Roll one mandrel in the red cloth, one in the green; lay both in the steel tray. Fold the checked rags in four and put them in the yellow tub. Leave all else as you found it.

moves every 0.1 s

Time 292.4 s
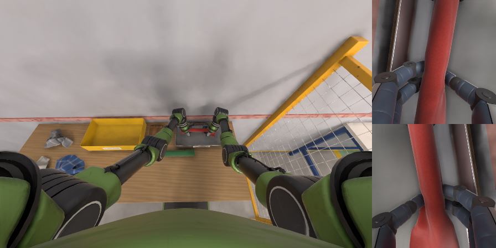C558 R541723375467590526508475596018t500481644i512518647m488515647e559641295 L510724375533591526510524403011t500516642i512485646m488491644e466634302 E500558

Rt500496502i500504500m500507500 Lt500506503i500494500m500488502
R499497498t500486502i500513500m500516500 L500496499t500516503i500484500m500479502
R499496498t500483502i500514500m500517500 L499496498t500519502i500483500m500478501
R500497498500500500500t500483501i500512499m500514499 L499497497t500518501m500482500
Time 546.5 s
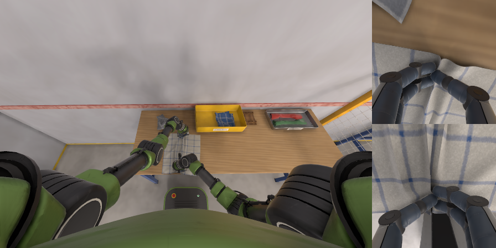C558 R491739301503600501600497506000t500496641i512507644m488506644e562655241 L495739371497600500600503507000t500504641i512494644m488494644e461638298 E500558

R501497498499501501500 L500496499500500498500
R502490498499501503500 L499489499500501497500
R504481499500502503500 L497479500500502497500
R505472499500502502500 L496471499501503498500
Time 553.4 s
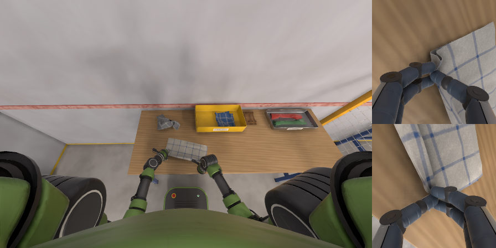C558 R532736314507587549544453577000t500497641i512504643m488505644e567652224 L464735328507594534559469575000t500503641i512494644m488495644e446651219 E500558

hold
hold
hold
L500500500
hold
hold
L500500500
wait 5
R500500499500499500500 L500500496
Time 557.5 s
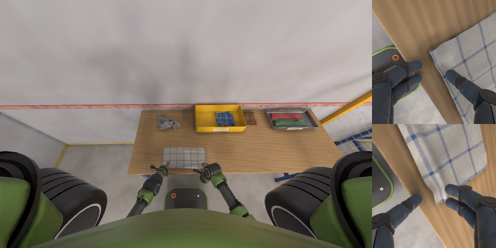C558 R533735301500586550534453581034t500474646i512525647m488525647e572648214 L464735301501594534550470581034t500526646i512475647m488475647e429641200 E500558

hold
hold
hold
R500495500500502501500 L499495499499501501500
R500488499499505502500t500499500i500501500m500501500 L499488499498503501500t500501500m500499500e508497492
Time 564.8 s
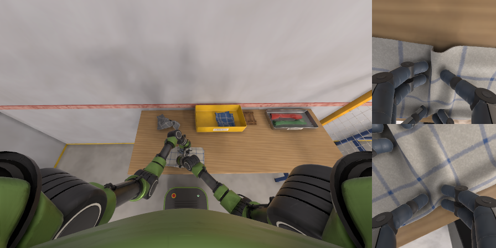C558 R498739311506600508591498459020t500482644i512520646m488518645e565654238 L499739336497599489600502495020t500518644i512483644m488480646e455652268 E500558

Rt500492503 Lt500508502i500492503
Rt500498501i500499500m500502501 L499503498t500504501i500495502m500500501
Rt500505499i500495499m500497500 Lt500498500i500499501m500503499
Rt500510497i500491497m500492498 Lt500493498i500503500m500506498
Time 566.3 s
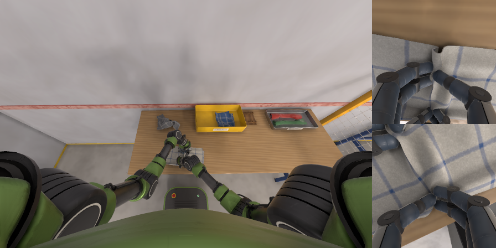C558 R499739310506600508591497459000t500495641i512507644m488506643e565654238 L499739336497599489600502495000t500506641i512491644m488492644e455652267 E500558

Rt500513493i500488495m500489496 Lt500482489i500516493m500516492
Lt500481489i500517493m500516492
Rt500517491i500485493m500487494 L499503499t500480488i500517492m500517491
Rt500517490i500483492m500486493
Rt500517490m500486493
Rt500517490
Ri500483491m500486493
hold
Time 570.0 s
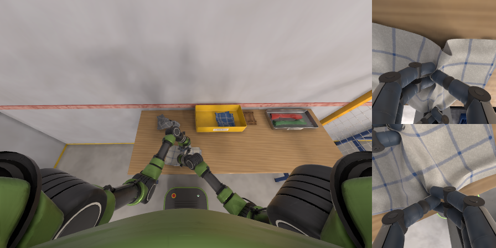C558 R499728310502600509593502463000t500501640i512503643m488501643e568653233 L499728336500599489600499495000t500505641i512493643m488494644e453653263 E500558

R500512494499493498500 L500514500494500502500
R499514494499492498500 L500516501494500502500
R499515493499493498500 L500516501494500502500
R499513494499494498500 L500513501495500502500
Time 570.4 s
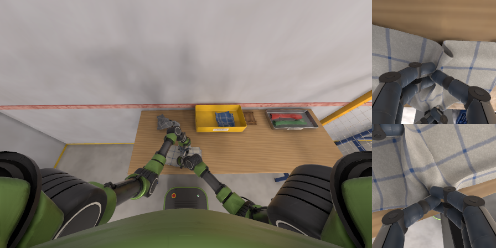C558 R499732308504600508596499471000t500501640i512503643m488501643e567654234 L499733336498598481600501495000t500505641i512493643m488494644e455652269 E500558

R500510494499495498500t500516490 L500509500496500501500
Rt500510495i500489495m500491496
Rt500498502i500499500m500501501 Lt500481489i500517492
Rt500489505i500508503m500509503
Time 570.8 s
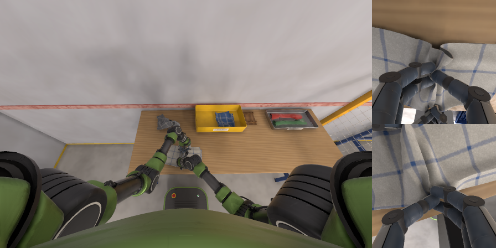C558 R499734307505600507597497474000t500499641i512504645m488503644e567654235 L499735336497598478600502495000t500505641i512493644m488494644e456651272 E500558

R500500499t500488505m500509503 L500500499
Ri500506502m500507502 Lm500517492
Rt500493502i500506501m500506501 Lt500480488
Rt500495500m500504500
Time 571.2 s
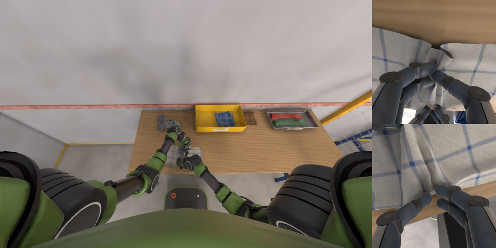C558 R499735307505600507597497474005t500488645i512510647m488511647e567654235 L499735336497598478600502495000t500505641i512494644m488494644e456651272 E500558

R500499500t500497500 Lm500517491
Ri500502500m500502500
Rt500496500i500504500m500504500
R500499499
hold
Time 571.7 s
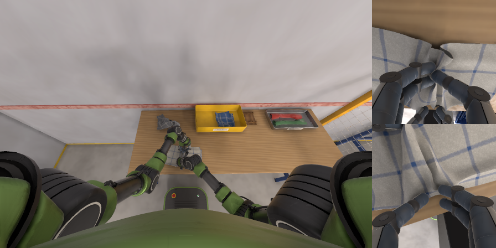C558 R499734307505600507597497474016t500483645i512516647m488516646e567654235 L499735336497598478600502495000t500505641i512494644m488494644e456651272 E500558

Rt500499500
Rt500497500i500504500m500504500
hold
hold
Rm500501500
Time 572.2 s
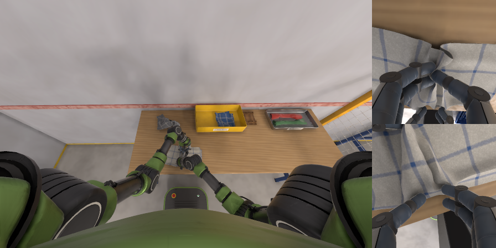C558 R499734307505600507597497474024t500479645i512520647m488520647e567654235 L499735336497598478600502495000t500505641i512494644m488494644e456651272 E500558

Rt500496500i500503500m500503500
R500499500t500497500i500503500
hold
hold
Rt500496500i500504500m500504500
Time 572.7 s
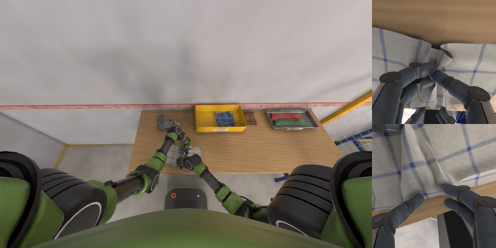C558 R499734307505600507597497474029t500476645i512523647m488523647e567654235 L499735336497598478600502495000t500505641i512494644m488494644e456651272 E500558

R500499499
Rt500497500
R500499499
Rt500497500i500504500m500503500
Ri500503500m500503500
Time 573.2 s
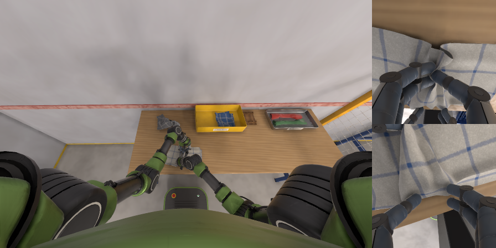C558 R499734307505600507597497474038t500472645i512527647m488527647e567654235 L499735336497598478600502495000t500505641i512494644m488494644e456651272 E500558

hold
hold
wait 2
R499495500500499500500t500499500i500501500m500501500
R499490500500497500500t500498500i500502500m500502500
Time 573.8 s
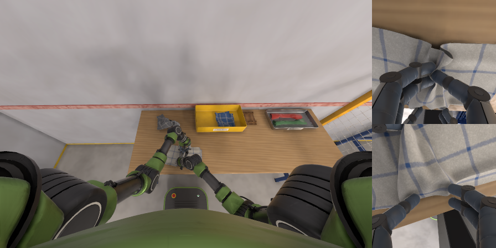C558 R499734307505600507597497474041t500470645i512529647m488529647e567654235 L499735336497598478600502495000t500505641i512494644m488494644e456651272 E500558

R498486502499496500500 L500500499499500501500
R497485504499495500500
R495489509499496500500 L500499500498500500500
R493495513499496500500
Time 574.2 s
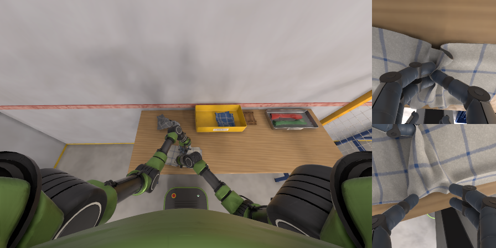C558 R498729309504600507598497479045t500468645i512530647m488531647e565654236 L499735336496597477600502495000t500505641i512494644m488494644e457650273 E500558

R493501515 L500499500498500500500
R494505512
R496510508
R499514503 L500500499499500500500
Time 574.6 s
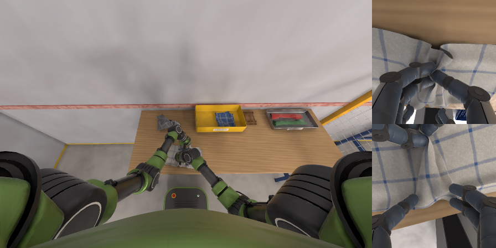C558 R496731313504600506598497482045t500468645i512530647m488531647e562655240 L499735336496597475600502494000t500505641i512494644m488494644e457650274 E500558

R500517500 L500500499498500500500
R500519499
R500518499 L500499500
R500515499
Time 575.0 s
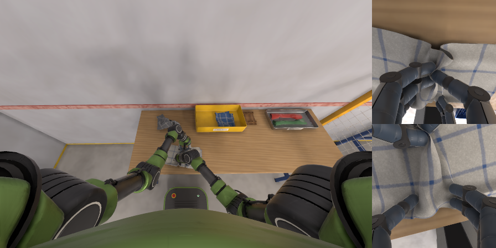C558 R496737314504600506598497482045t500468645i512530647m488531647e561655242 L499735336497596474600502494000t500505641i512494644m488494644e457649276 E500558

R500509499
hold
hold
hold
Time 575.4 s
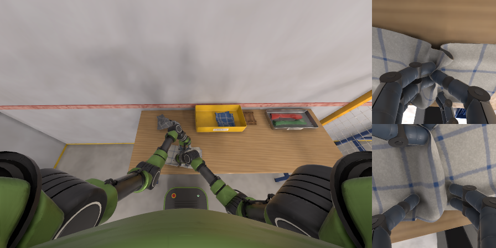C558 R495739314504600506598497482044t500469645i512530647m488531646e560655243 L499735336496596474600502494000t500505641i512494644m488494644e457649276 E500558

hold
Ri500499500
Rt500504499i500496499m500496499
Rt500509498i500492498m500493499
Rt500512498i500490498m500490499
Rm500492499
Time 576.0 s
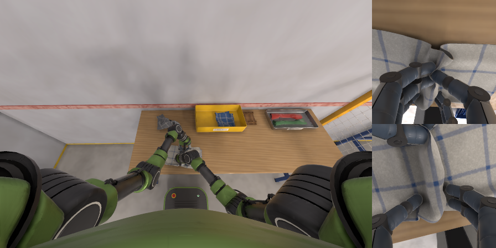C558 R496739314504600506598497482032t500476643i512524645m488527645e560655243 L499735337497596474600502494000t500505641i512494644m488494644e457649276 E500558

R500502499t500508499i500493499m500492499
Rt500503500i500496500m500495500
Rt500501500i500498500
Rt500496501i500502501m500501501
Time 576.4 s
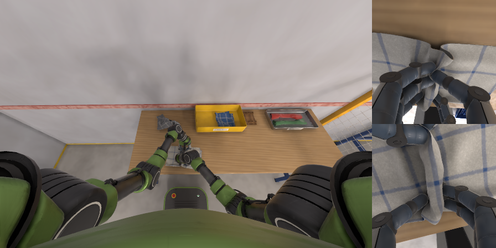C558 R496739314504600506598497482020t500482643i512518645m488521645e560655243 L499735336496596474600502494000t500505641i512494644m488494644e457649276 E500558

Rt500493502i500506502m500504502
Rt500492503i500507502
Rt500492502m500505502
Rt500493502i500504501m500505502
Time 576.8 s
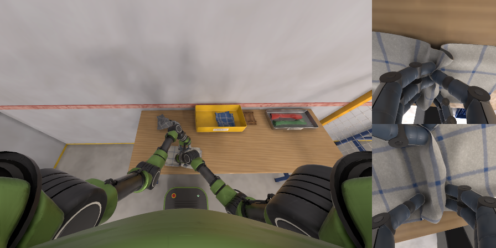C558 R495739314504600506598497482029t500477645i512524647m488522646e560655243 L499735336496596474600502494000t500505641i512494644m488494644e457649276 E500558

Rt500495502i500501500m500503502
Rt500497501
Rt500503499i500497499m500499500
Rt500507498i500494498m500496499
Rt500512497i500490498m500492498
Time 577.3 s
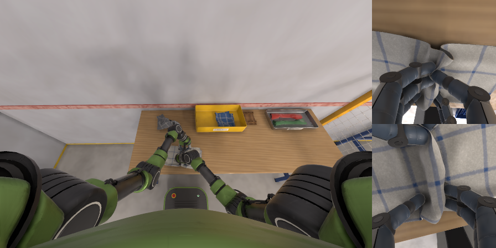C558 R496739314504600506598497482024t500480644i512521645m488521645e560655243 L499735336496596474600502494000t500505641i512494644m488494644e457649276 E500558

Rt500516494i500487496m500487496
Rt500520491i500483494m500483494
Rt500514494i500487496m500487496
Rt500504500i500495500m500495500
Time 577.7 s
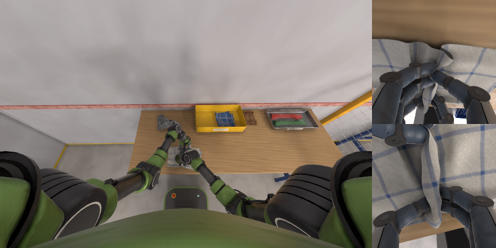C558 R496739314504600506598497482000t500493639i512510643m488510642e560655242 L499735336496596474600502494000t500505641i512494644m488494644e457649276 E500558

R500500499t500501502i500498501m500498502
Rt500499502i500499501m500499502
hold
Rt500499502m500500501
Rt500500501
Rt500504499i500495499m500497500
Rt500507497i500493498m500495499
Rt500512494i500490496m500491496
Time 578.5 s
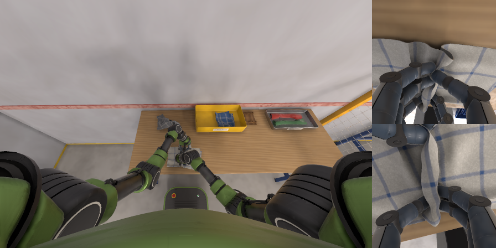C558 R496739314504600506598497482000t500492642i512509644m488509644e560655243 L499735336496596474600502494000t500505641i512494644m488494644e457649276 E500558

Rt500515493i500487495m500488496
R500502499t500520488i500483492m500484493
Rt500521487i500482491m500483492
Rt500522487i500482491m500482492
Ri500482491
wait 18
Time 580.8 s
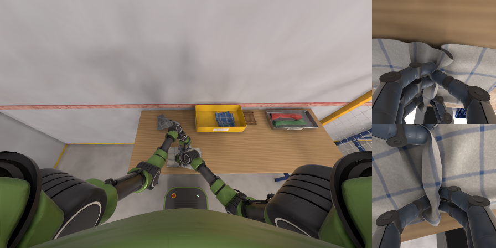C558 R496739314504600506598497482000t500492642i512508644m488508644e560655243 L499735336496596474600502494000t500505641i512494644m488494644e457649276 E500558

hold
hold
hold
hold
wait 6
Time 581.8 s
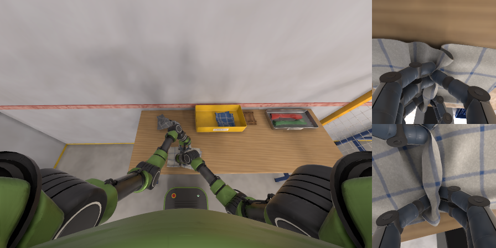C558 R496739314504600506598497482000t500492642i512508644m488508644e560655243 L499735336496596474600502494000t500505641i512494644m488494644e457649276 E500558

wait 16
R501498498500501500500 L499497499
R501494497501502501500 L499493499502500499500
R502488497501503501500 L499488499504500499500
R502482496501504502500 L499483499505500499500
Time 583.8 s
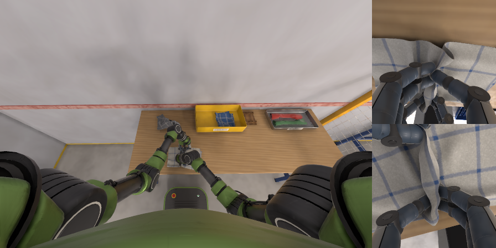C558 R496737313503600506598498479000t500492642i512508644m488508644e561655241 L499732336497597476600501494000t500505641i512494644m488494644e457650273 E500558

R503477495501505502500 L498480498506500499500
R503475495501506502500 L498478498507500498500
R503476495501506502500 L498478498507500498500
R502477495501505502500 L498480499507500498500
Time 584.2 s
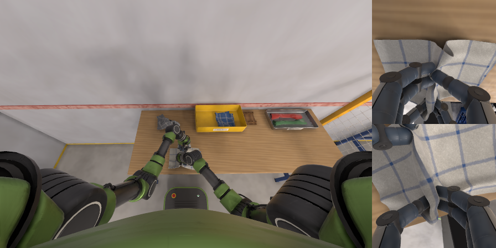C558 R497728312501600507596501473000t500492642i512508644m488508644e564654237 L498725336499599484600500494000t500505641i512494644m488494644e454652267 E500558

R502482496501504501500 L498484500505500499500
R501485497501503501500 L498487500504500499500
R499485499i500482491 L497486501503500499500
R496482501501501501500 L495482502503499498500
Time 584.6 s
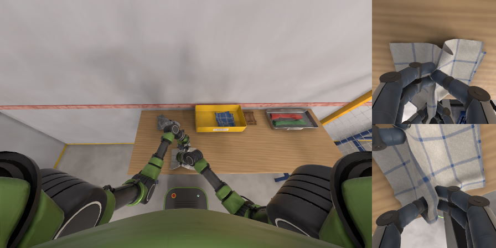C558 R497723312500600508595502470000t500492642i512508644m488508644e566654235 L498720337501599489600499495000t500505641i512494644m488494644e453653263 E500558

R492475503501501502500 L491475504503499498500
R488468506502500503500 L487468507503498497500
R485462509502500504500 L484462510503498497500
R482459511503500504500 L481459512503498497500
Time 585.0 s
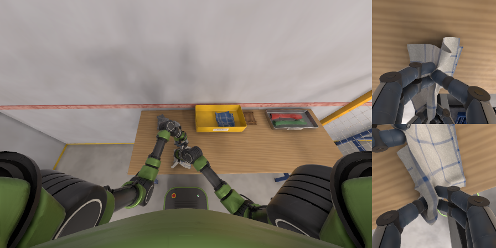C558 R493712315496599510595507469000t500492642i512508644m488508644e566654236 L493709339505600493600495497000t500505641i512494644m488494644e451654261 E500558

R480459512503501504500 L479459513504498497500
R478461514503501504500 L477461515504498497500
R477465515502500504500 L476464516504499497500
R475467516502500504500 L475467517504499498500
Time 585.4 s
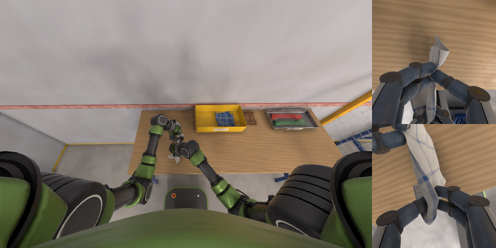C558 R485699320492599513594512469000t500492642i512508644m488508644e562655240 L486696345508600497600491498000t500505641i512494644m488494644e450654261 E500558

R473469517502500504500 L473469519504499498500
R472470519502500504500 L471470520503498498500
R470471521502500504500 L469471522503498498500
R469472522503500504500 L468473523503498498500i500517491
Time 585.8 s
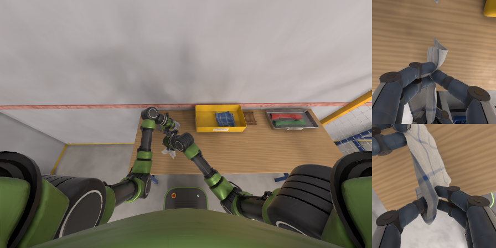C558 R475689327487598516594517469000t500492642i512508644m488508644e556655248 L476686351511599501599489500000t500505641i512494644m488494644e448653266 E500558

R467474523503499504500 L467474525504499498500
R466476524503499504500 L465475526504499498500
R465477526502499504500 L464477528504499498500
R464479527502499504500 L463479529503498498500
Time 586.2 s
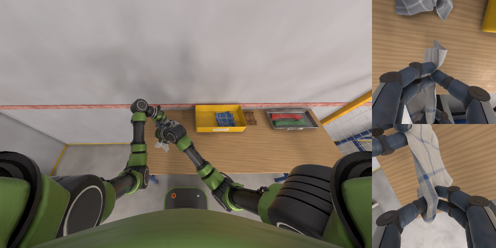C558 R464681336483597518593522471000t500492642i512508644m488508644e547654258 L464678360514599506599486501000t500505641i512494644m488494644e446651273 E500558

R464482527502499504500 L464482528503498499500
R466485525502499504500 L466485527503499499500
R472489520 L472489522
R479492515502500502500 L479492517502500500500
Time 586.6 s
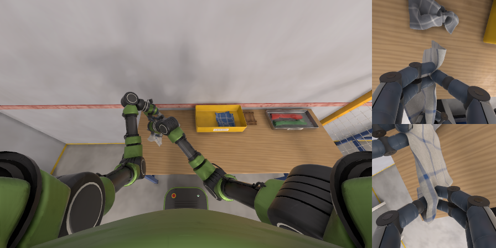C558 R453676345479596519593525472000t500492642i512508644m488508644e538650267 L453673369515598508599485502000t500505641i512494644m488494644e442647282 E500558

R488495508 L488495510
R495497502501500501500
L499498501
hold
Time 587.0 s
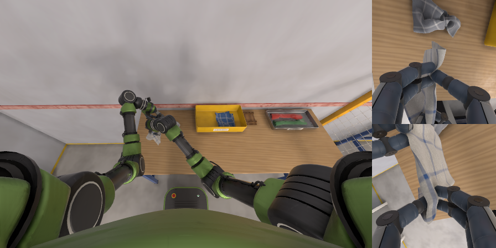C558 R450675347479596520592526472000t500492642i512508644m488508644e536649269 L450673371515598509599485502000t500505641i512494644m488494644e440646284 E500558

hold
hold
hold
hold
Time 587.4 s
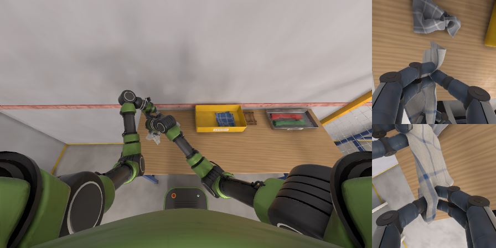C558 R450675347479596520592526472000t500492642i512508644m488508644e536649269 L450673371515598509599485502000t500505641i512494644m488494644e440646284 E500558

hold
hold
hold
hold
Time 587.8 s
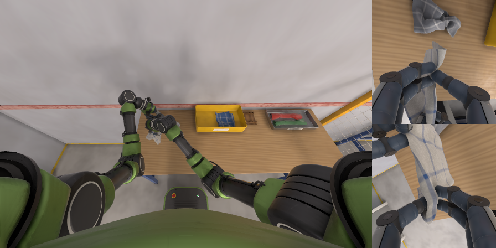C558 R450675347479596520592527472000t500492642i512508644m488508644e536649269 L450672371515598509599485502000t500505641i512494644m488494644e440646284 E500558

hold
hold
hold
hold
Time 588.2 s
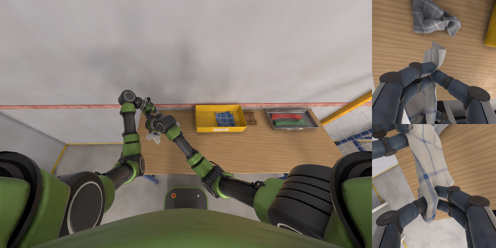C558 R450675347479596520592527472000t500492642i512508644m488508644e536649269 L450672371515598509599485502000t500505641i512494644m488494644e440646284 E500558

hold
hold
hold
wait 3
B504495500
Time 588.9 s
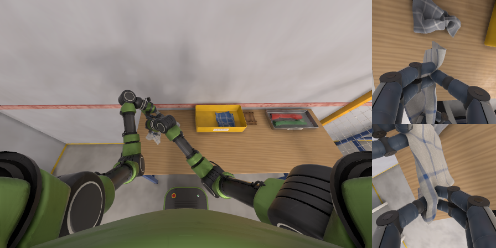C558 R450675347479596520592527472000t500492642i512508644m488508644e536649269 L450672371515598509599485502000t500505641i512494644m488494644e440646284 E500558

B512487500
B520478500
B526471500
B532464501
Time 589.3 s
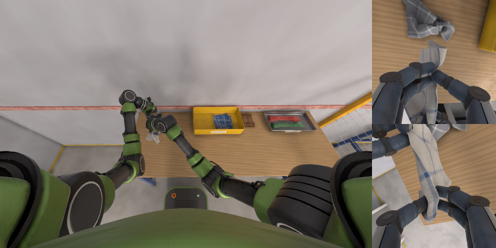C558 R452675348479596520592526472000t500492642i512508644m488508644e538649271 L452672372515598509599485502000t500505641i512494644m488494644e442646286 E500558

B538458501
B541454500
B543453500
B544452501
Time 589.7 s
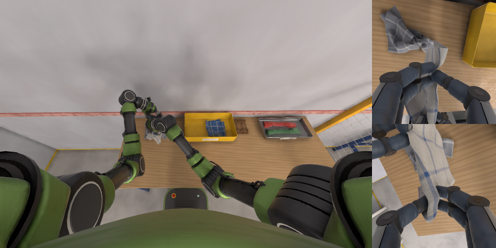C558 R450675347479596520592527472000t500492642i512508644m488508644e536649269 L450673371515598509599485502000t500505641i512494644m488494644e440646284 E500558

B543452501
B541454501
B537458500
B533463500
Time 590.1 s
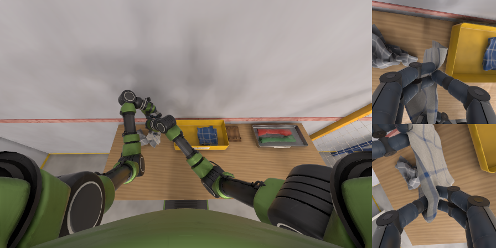C558 R450675346478596520592527472000t500492642i512508644m488508644e535649268 L450673370515599509599485502000t500505641i512494644m488494644e439646283 E500558

B527470500
B521477500
B513485500
B506494500
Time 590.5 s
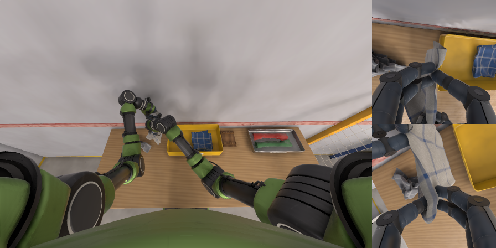C558 R450675346478596520592527472000t500492642i512508644m488508644e534649268 L450672370514599509599485502000t500505641i512494644m488494644e439646282 E500558

hold
hold
hold
hold
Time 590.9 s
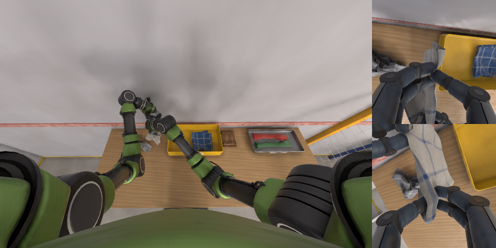C558 R451675347479596520592526472000t500492642i512508644m488508644e537649270 L451672371515598509599485502000t500505641i512494644m488494644e441646285 E500558

hold
hold
hold
hold
